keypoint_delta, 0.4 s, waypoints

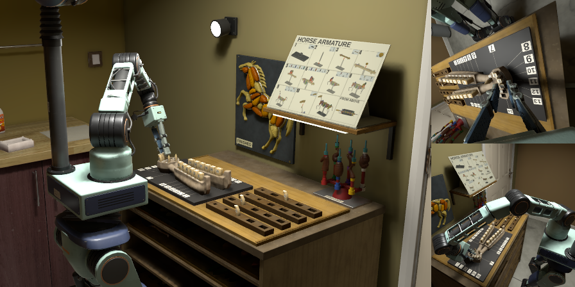R -205 664 2221, 31 87 -39, -54 49 68, 22. Base. Camera 767, 0 27 96, 100 -1 0

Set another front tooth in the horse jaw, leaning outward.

R504471503 B500500500
